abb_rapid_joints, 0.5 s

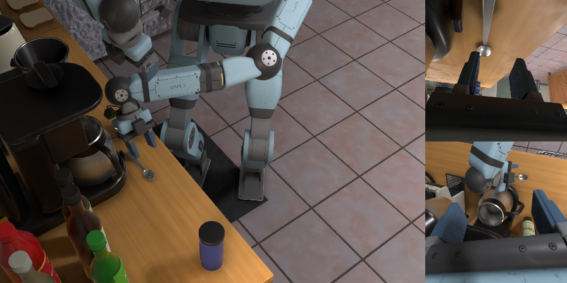R joints 108 20 -101 72 -60 105 -100, 644 -124 374, -33 -6 -94, 43 88 -21, 94. L joints 59 -15 -70 55 26 -102 110, 636 -139 63, 27 32 -91, -76 65 0, 45. Torso joints 403. Camera 1431 190 1055, -65 -11 -76, -17 99 0
T_ROB_R: MoveAbsJ [107.8,20.1,-101.4,72.4,-59.5,105.1,-99.9], vmax, fine, tool0;
T_ROB_R: g_MoveTo 94.0;
T_ROB_L: MoveAbsJ [58.9,-15.2,-70.0,54.9,26.0,-102.5,109.7], vmax, fine, tool0;
T_ROB_L: g_MoveTo 44.8;
Set_torso [403.4];

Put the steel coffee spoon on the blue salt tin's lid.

T_ROB_R: MoveAbsJ [107.8,20.0,-101.4,72.4,-59.5,105.1,-99.9], vmax, fine, tool0;
T_ROB_L: MoveAbsJ [58.6,-15.2,-70.1,53.5,25.6,-100.9,109.1], vmax, fine, tool0;
